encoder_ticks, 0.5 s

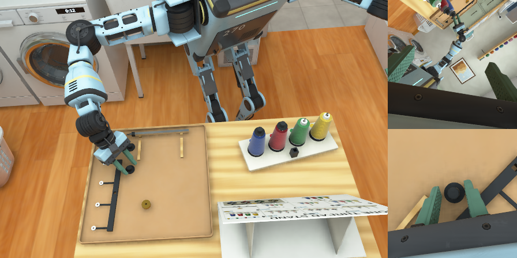R joints 120 107 -109 95 -68 51 -51, 373 -618 30, 44 23 -87, 47 -88 0, 36. L joints 115 27 -56 41 133 -105 51, 616 184 317, -27 -89 -38, 50 -46 73, 110. Torso joints 386. Base. Camera 954 -587 1008, -52 20 -83, 44 89 -6
3414,3260,805,3126,1272,2629,1466,36,3354,2360,1413,2514,3566,858,2634,110,386,0,0,2048

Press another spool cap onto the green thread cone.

3409,3256,799,3124,1270,2619,1466,0,3354,2360,1413,2514,3566,858,2634,110,386,0,0,2048
